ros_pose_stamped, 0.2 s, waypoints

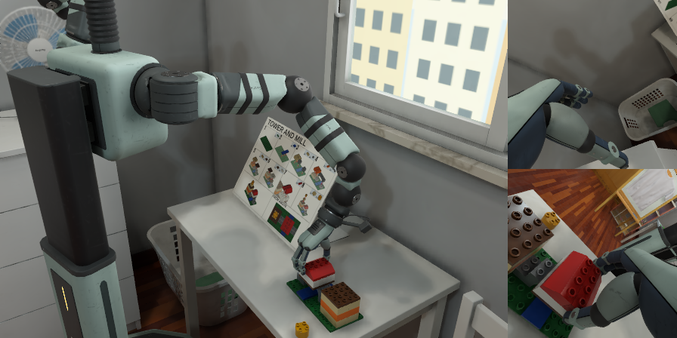R 270 -447 78, 0 -1 -100, -93 36 0, 58, tips 12 2 104, 20 72 105, 5 73 105, -8 36 47. L 277 388 466, 0 0 -100, -100 0 0, 81, tips 13 10 103, 18 -89 104, 3 -90 105, -11 -90 102. Base. Camera -512 -960 792, 67 60 -43, 67 -75 -1
right_pose: {position: {x: 0.2703, y: -0.4465, z: 0.0783}, orientation: {x: 0.564, y: -0.826, z: 0.004, w: 0.005}}
right_gripper: {position: 0.0579}
right_thumb: {thumb_x: 0.0124, thumb_y: 0.0019, thumb_z: 0.1043}
right_index: {index_x: 0.0201, index_y: 0.0723, index_z: 0.1051}
right_middle: {middle_x: 0.0049, middle_y: 0.0726, middle_z: 0.1047}
right_ring: {ring_x: -0.0082, ring_y: 0.0365, ring_z: 0.0467}
left_pose: {position: {x: 0.2769, y: 0.3877, z: 0.4664}, orientation: {x: 0.707, y: -0.707, z: -0.001, w: 0.001}}
left_gripper: {position: 0.0806}
left_thumb: {thumb_x: 0.0126, thumb_y: 0.0103, thumb_z: 0.1033}
left_index: {index_x: 0.0177, index_y: -0.0890, index_z: 0.1043}
left_middle: {middle_x: 0.0033, middle_y: -0.0895, middle_z: 0.1053}
left_ring: {ring_x: -0.0105, ring_y: -0.0901, ring_z: 0.1021}
base: {forward: 0.0000, left: 0.0000, turn_left: 0.000}

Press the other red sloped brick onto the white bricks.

right_pose: {position: {x: 0.2609, y: -0.4337, z: 0.0769}, orientation: {x: 0.574, y: -0.819, z: 0.003, w: 0.005}}
right_gripper: {position: 0.0427}
right_thumb: {thumb_x: 0.0135, thumb_y: 0.0282, thumb_z: 0.1023}
right_index: {index_x: 0.0190, index_y: 0.0605, index_z: 0.1041}
right_middle: {middle_x: 0.0047, middle_y: 0.0600, middle_z: 0.1028}
right_ring: {ring_x: -0.0082, ring_y: 0.0366, ring_z: 0.0467}
left_pose: {position: {x: 0.2767, y: 0.3877, z: 0.4664}, orientation: {x: 0.707, y: -0.707, z: 0.000, w: 0.001}}
